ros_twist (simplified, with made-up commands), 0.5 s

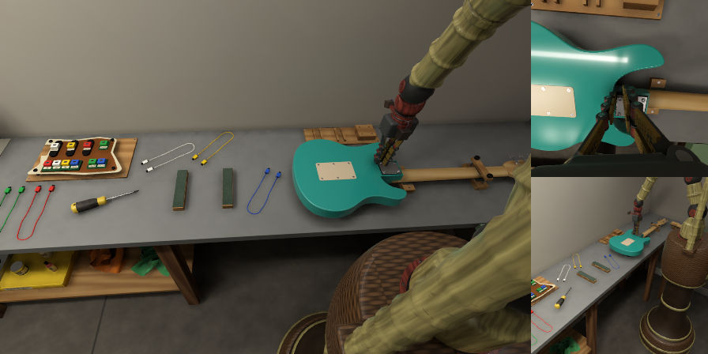R 550 -99 101, 0 0 -100, 12 -99 0, 14. Base. Camera -89 362 832, 62 -7 -78, -7 -100 3

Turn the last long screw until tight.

twist: {linear: {x: 0.000, y: 0.001, z: 0.027}, angular: {x: 0.00, y: 0.00, z: 0.00}}
gripper: {position: 0.017}
cmd_vel: {linear: {x: 0.000, y: 0.000}, angular: {z: 0.000}}
